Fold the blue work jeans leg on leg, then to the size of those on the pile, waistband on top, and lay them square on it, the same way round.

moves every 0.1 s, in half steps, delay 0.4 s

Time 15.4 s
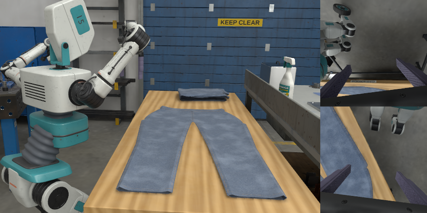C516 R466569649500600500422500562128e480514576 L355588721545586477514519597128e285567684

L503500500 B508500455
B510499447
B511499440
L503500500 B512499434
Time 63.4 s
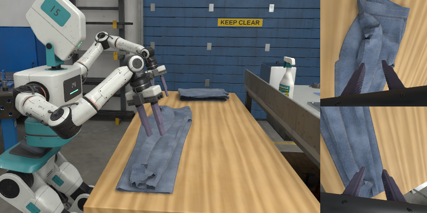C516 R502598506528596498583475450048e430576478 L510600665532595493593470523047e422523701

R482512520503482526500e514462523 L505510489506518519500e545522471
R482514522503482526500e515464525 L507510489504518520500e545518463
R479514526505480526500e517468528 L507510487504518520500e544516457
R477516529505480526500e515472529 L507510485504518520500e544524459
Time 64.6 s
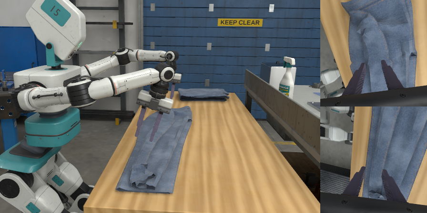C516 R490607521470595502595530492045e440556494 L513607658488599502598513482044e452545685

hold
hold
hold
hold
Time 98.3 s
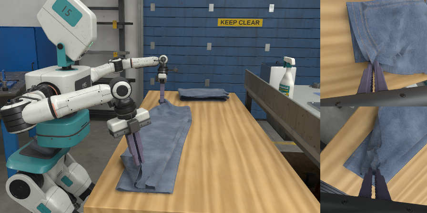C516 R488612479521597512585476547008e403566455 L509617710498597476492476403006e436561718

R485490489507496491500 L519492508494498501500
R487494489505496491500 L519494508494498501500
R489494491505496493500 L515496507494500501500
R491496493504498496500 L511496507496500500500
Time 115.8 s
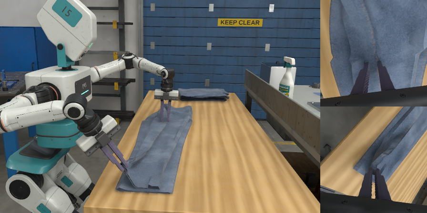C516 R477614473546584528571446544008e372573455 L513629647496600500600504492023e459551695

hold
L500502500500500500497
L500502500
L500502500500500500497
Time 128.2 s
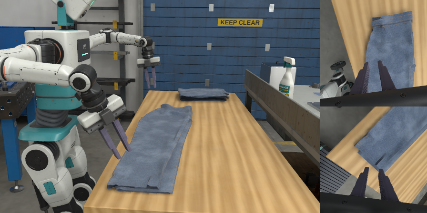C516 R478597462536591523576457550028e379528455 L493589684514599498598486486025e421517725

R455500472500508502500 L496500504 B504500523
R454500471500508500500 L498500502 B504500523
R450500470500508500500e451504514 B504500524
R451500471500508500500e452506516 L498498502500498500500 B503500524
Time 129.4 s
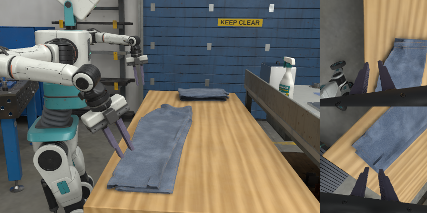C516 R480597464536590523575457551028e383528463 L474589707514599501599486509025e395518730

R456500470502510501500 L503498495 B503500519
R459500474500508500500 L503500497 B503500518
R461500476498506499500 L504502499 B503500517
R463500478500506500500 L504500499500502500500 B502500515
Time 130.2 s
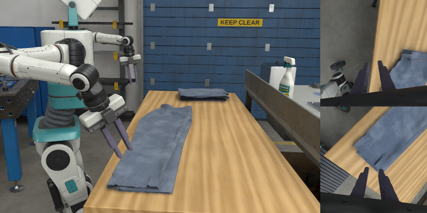C516 R479597463536590523575457550028e384528471 L464589716514599503597486520025e382518731

R479502486 L506500496 B501500506
R483500489500502500500 L507500494500502500500 B501500504
R486500491500504500500 L508500495 B500500503
R488500491e494480504 L508500497
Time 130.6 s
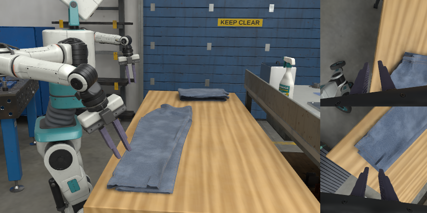C516 R478597462536591523576458549028e384528474 L461589718514599503597486522025e379517731

R488500493500502500500e499466502 L505500498500502500500
R490500494e499462504 L505500498
R495500496500502500500e504464501 B501500501
R497498497e506466500 L500498500 B502500502
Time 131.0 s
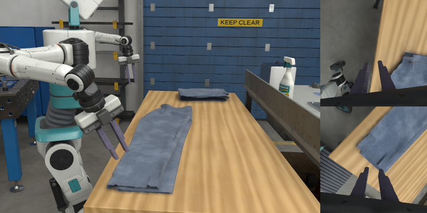C516 R476597461536591522576458549028e383528475 L462589718514599503597486522025e379516731

R496500499e508458501 L497498501 B502500503
R494500498e512452502 L495502502 B502500503
R491500496e511454504 B502500503
R491500496500502500500e513454505 B502500503
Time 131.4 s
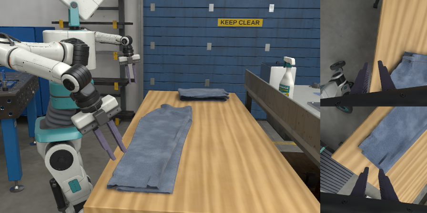C516 R475597460536591522577458548028e383520476 L462589718514599503597486521025e380516731

R491500494e515454506 B502500504
R489500496e515460506 B502500504
R489500496e515466506 B502500503
R490500494500502500500e513470505 B502500503
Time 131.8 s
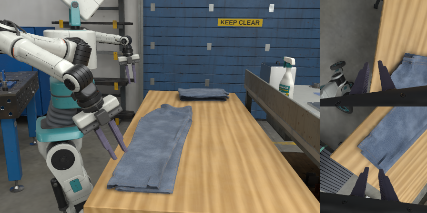C516 R475597460536591522577458548028e387511477 L461589719514599503596486522025e379516731

R491500494e513472505 B502500503
R491500496e511476505 B502500503
R493500497e509482504 B501500502
R493500495500502500500e507486503 L503500499 B501500502
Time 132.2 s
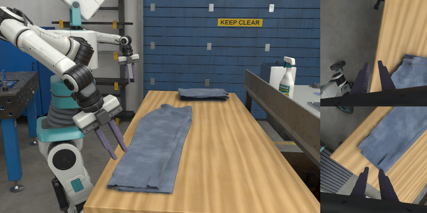C516 R475597460536591522577458548028e392502478 L461589720514599503596486523025e378516731

R493500495e503492503
Re501494503
R496500498 L503500499
hold
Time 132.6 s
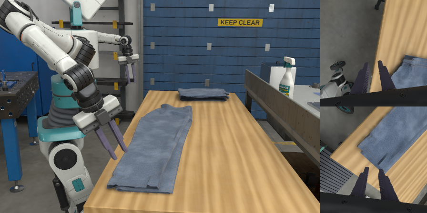C516 R475597460536591522577458548028e397497480 L461589721514599503596486524025e377516731

hold
hold
E508500
E528500
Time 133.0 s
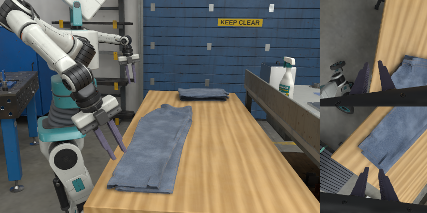C516 R474597460536591522577458548028e397495480 L461589721514599503596486524025e378516731

E549500
E558500
E545500
hold
hold
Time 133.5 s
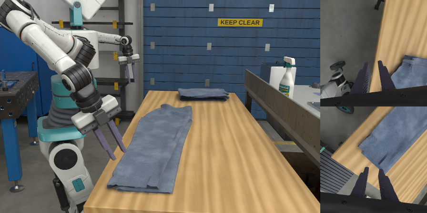C516 R474597460536591522577458548028e397495480 L461589721514599503596486524025e378516731

hold
hold
hold
hold
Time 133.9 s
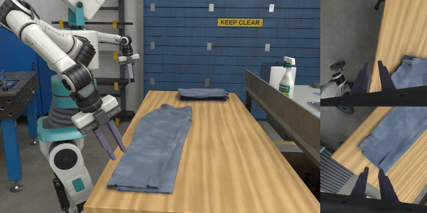C516 R474597460536591522577458548028e397495480 L461589721514599503596486524025e378516731

R502502501502510501500
R504504501504522505503
R506506502502528507500
R508506503504528505504
R506506505504528505500
R506508505504530505505
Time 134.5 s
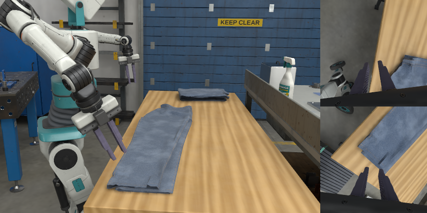C516 R475597460536591521578458545028e398495480 L461589721514599503596486524025e378516731

R508508506505530506500
R509508504505530506503
R509510504504532508500
R511510506504532508500
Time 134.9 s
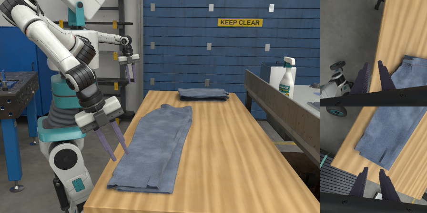C516 R476598460536592516588461527032e401490481 L461589721514599503596486524025e378516731

R510510507505532506500
R510510507504532505504
R510510507502534507500
R510510507504534508503
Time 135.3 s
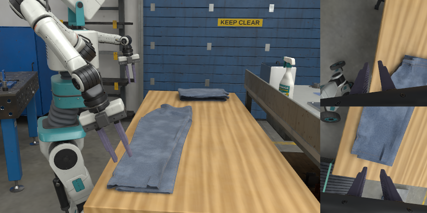C516 R478600461534593511594465504037e408485482 L461589721514599503596486524025e378516731

R510512507505534506500
R512510507505534506503
R511510508505534506500
R511512508504534508500
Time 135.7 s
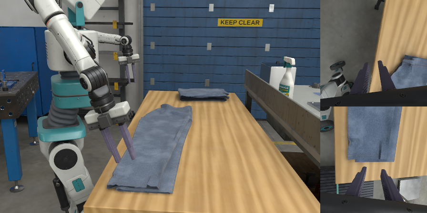C516 R480602463531595505593470479041e418480483 L461589721514599503596486524025e378516731

R510512507504534508500
R508512509505534506505
R510510510505534506500
R510510507504534508500
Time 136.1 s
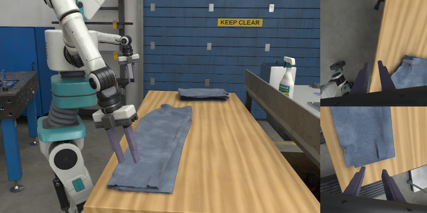C516 R482605465527596501586477454047e429477485 L461589721514599503596486524025e378516731

R510510507504534508500
R511510508505534506505
R510510507504534505500
R508510509504534505500
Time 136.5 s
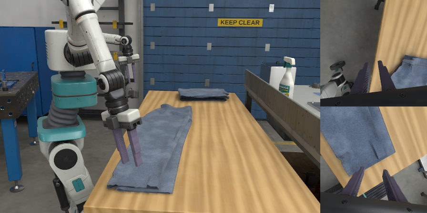C516 R484607467521598498572483433052e441475488 L461589721514599503596486524025e378516731

R508510509505532506500e547504520
R508510509504532508504e547506520
R508508506504532508500e540506520
R507508508504530505500e535508516
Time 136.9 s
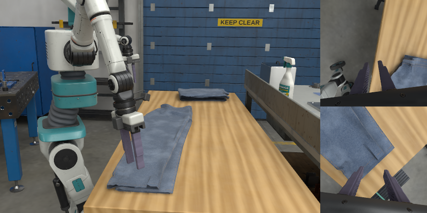C516 R487610468515599497553489416057e452475492 L461589721514599503596486524025e378516731

R507508508504530505500
R507506508504530505503
R505506506504528505500
R505506504504526505500
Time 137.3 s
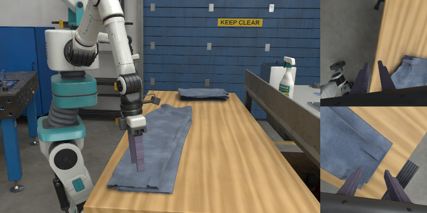C516 R488612470509600497531494405061e461476496 L461589721514599503596486524025e378516731

R504506505505526506500
R504504505504524505500
R502502504500514503500
R502500501
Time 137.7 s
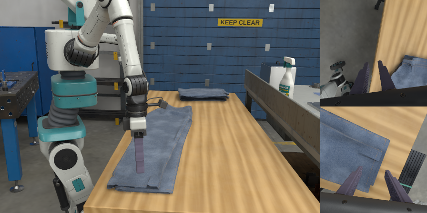C516 R490613472504600498509497400064e468478500 L461589721514599503596486524025e378515731

R500500500500500500500
hold
hold
hold
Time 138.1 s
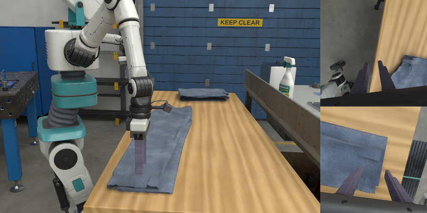C516 R490614473500600500492500400064e472480502 L461589721514599503596486524025e378515731

hold
R498500499
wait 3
E493501
E471504
E439508
E406512
E380515
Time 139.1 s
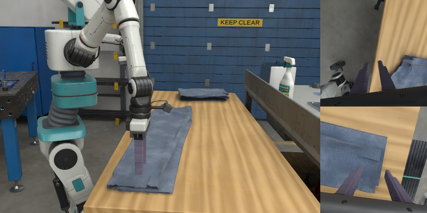C516 R490614472500600500492500400064e472480502 L461589721514599503596486524025e378515731

E365517
E364518
E377516
E403513
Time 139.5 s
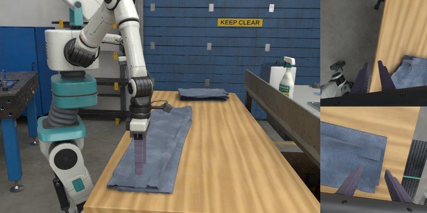C516 R490614472500600500492500400064e472480502 L461589721514599503596486524025e378515731

E438508
hold
hold
hold
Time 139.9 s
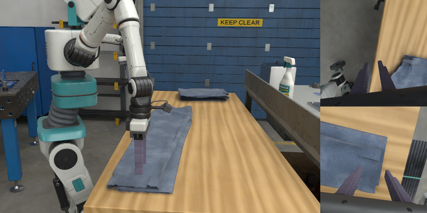C516 R490614472500600500492500400064e472480502 L461589721514599503596486524025e378515731

hold
hold
hold
R502500499500490500500
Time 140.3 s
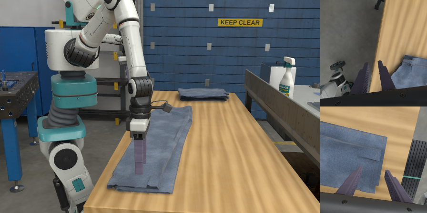C516 R490614472500600500492500400064e472480502 L461589721514599503596486524025e378515731

R506502500500478500497
R509504501502472499500
R509506501502472499500
R510506503500470500500
R511506502500468500500
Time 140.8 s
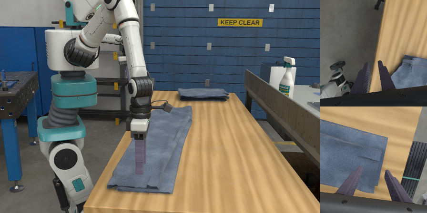C516 R491614472500600500498500400064e472480502 L461589721514599503596486524025e378515731

R511506500500468500500
R513508500500468500496
R513508501500466500500
R513508501501466502500
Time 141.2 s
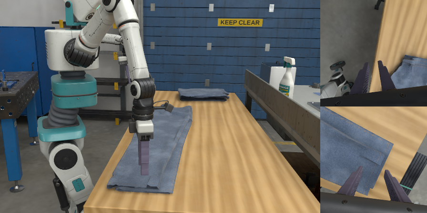C516 R493615473500600500520500402061e471481500 L461589721514599503596486524025e378516731

R513508501500466500500
R513508501500466500496
R513508501500466500500
R515508501500466500500e506510498
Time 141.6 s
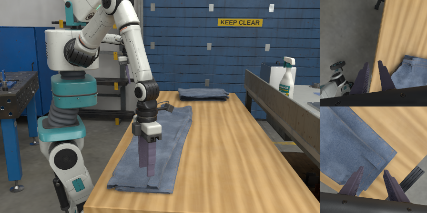C516 R495617473500600501544501410057e471483498 L461589721514599503596486524025e378516731

R513508501500468500500
R511506502500468500497
R511506502500468500500
R513506500502468499500
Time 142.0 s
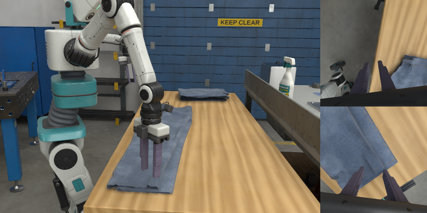C516 R498619473499600500566501425053e471485496 L461589721514599503596486524025e378515731

R511506500503470501500
R509506501500470500500
R509504501500472500500
R507504502500476500497
